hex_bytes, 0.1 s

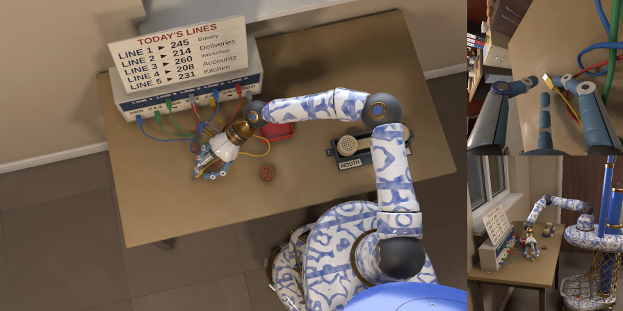R -103 1478 331, -63 61 -48, 48 79 37, 27, tips 0 -22 147, 19 11 147, -19 11 147. Base. Camera 1510, -1 97 25, 100 1 0

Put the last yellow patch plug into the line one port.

804806808800800800CFA800800800800800800800800800800800800
